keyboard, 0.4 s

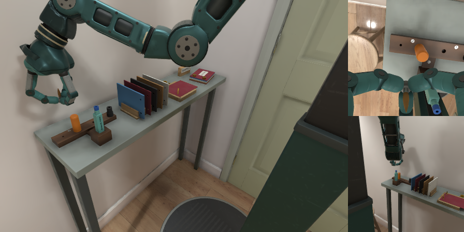R -279 278 445, -1 100 -1, 86 1 51, 8, tips 0 -12 135, 10 6 135, -10 6 135. Base. Camera 412, 4 55 83, 100 -8 0

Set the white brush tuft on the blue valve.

> d67 r6 w9 x8
